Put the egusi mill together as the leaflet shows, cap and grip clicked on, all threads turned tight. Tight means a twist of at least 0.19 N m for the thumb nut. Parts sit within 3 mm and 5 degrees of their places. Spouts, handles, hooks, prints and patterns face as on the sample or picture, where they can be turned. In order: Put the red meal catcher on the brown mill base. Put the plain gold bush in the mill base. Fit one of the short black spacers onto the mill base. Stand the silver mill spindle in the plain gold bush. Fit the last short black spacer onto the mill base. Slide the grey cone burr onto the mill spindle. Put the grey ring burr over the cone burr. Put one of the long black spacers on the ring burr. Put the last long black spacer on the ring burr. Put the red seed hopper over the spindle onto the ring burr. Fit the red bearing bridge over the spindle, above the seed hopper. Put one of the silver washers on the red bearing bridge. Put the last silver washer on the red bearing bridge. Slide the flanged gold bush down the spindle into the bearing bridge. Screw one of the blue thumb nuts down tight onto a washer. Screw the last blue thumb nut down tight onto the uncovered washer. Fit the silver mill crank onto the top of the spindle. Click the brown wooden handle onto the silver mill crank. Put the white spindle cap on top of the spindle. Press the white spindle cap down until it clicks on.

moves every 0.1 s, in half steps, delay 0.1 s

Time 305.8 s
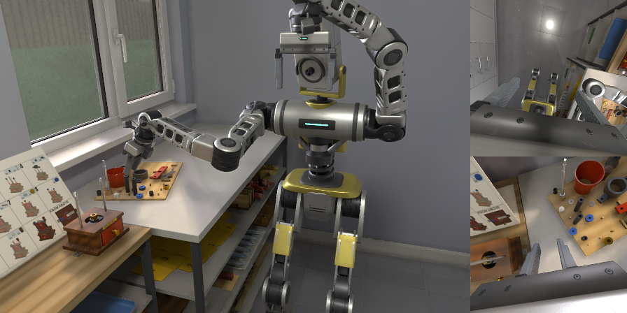C519 R407620561455587517536501593033e491591515 L542535479500600500407500536110e599515506

R529572580
R527568574501502498500
R524560564
R517542547
R510526528
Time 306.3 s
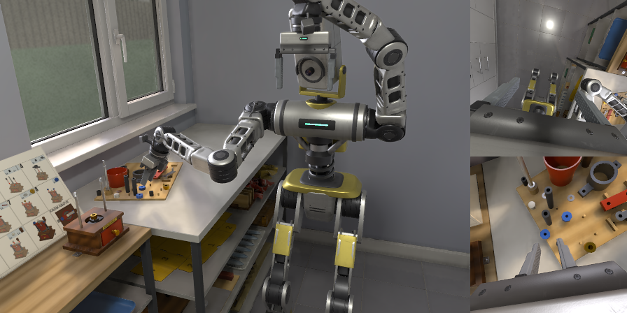C519 R414638580456588517536500593033e488601520 L542535479500600500407500536110e599515506

R506512514
hold
hold
hold
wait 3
R499510497499500497500
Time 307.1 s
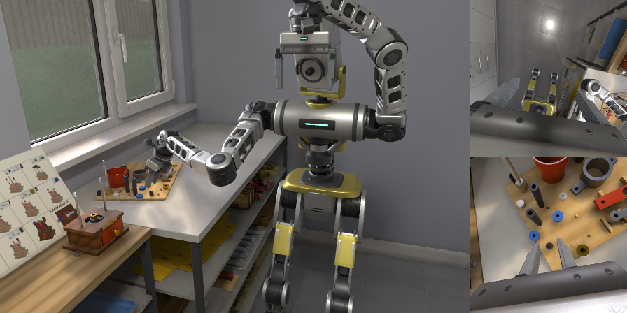C519 R415640583456588518537500593033e488602520 L542535479500600500407500536110e599515506

R497520497
R498530499
R500536500500498500500
R501530498
R500520500
